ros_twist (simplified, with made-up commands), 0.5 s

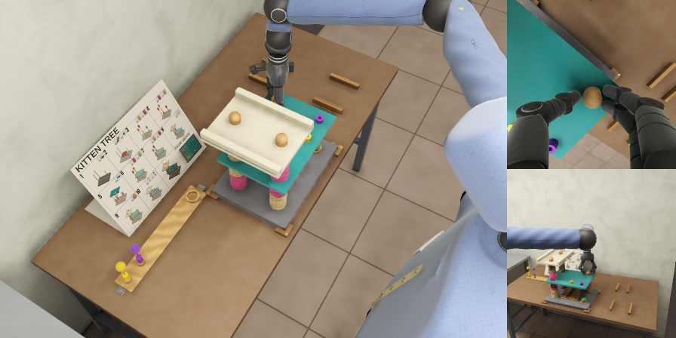R 817 -438 217, 0 0 -100, 71 -71 0, 36, tips 0 -30 176, 15 29 178, -15 29 178. Base. Camera 112 474 1501, 37 -42 -83, -76 -65 -1

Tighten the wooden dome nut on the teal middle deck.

twist: {linear: {x: -0.003, y: -0.003, z: 0.000}, angular: {x: 0.00, y: -0.01, z: 1.52}}
gripper: {position: 0.037}
thumb: {thumb_x: 0.000, thumb_y: 0.000, thumb_z: 0.000}
index: {index_x: 0.000, index_y: 0.000, index_z: 0.000}
middle: {middle_x: 0.000, middle_y: 0.000, middle_z: 0.000}
cmd_vel: {linear: {x: 0.000, y: 0.000}, angular: {z: 0.000}}
